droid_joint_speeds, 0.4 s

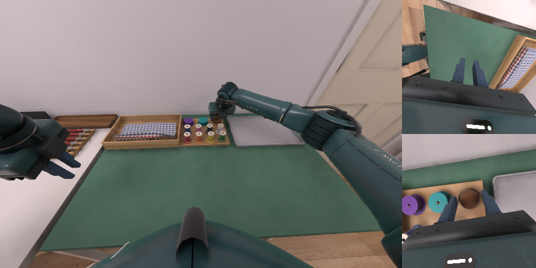R joints 80 20 -83 65 -120 67 43, 677 -114 45, 50 4 -87, 10 -99 1, 54. L joints 98 84 -79 137 -82 97 -37, 318 312 152, 15 0 -99, 99 0 15, 18. Torso joints 283. Base. Camera 113 -4 438, 75 -3 -66, -4 -100 0

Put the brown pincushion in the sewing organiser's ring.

[0.17, 0.09, 0.08, 0.17, 0.11, 0.22, 0.00, 0.51, 0.00, 0.00, 0.00, 0.00, 0.00, 0.00, 0.00, 0.83, 0.000, 0.000, 0.000, 0.000]
